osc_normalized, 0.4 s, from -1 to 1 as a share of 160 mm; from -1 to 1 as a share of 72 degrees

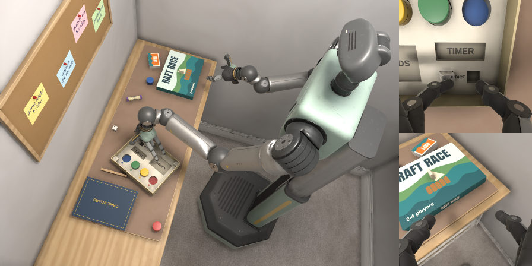R 509 -243 126, 68 -19 -71, -26 -97 0, 90, tips 0 -55 145, 23 101 131, 0 53 147, -23 101 131. L 602 262 59, 2 7 -100, 98 -20 1, 31, tips 0 24 145, 23 -103 129, 0 -25 145, -23 -102 129. Base. Camera 231 748 1408, 12 -44 -89, -85 -51 14

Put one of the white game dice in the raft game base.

[0.004, 0.000, -0.002, 0.000, 0.000, 0.000, -0.42, 0.000, 0.000, 0.000, 0.000, 0.000, 0.000, 0.000, 0.000, 0.000, 0.000, 0.000, 0.000, 0.004, 0.001, -0.003, 0.000, 0.000, 0.000, 0.21, 0.000, 0.000, 0.000, 0.000, 0.000, 0.000, 0.000, 0.014, 0.005, 0.000, 0.000, 0.000, 0.000, 0.000, 0.000]
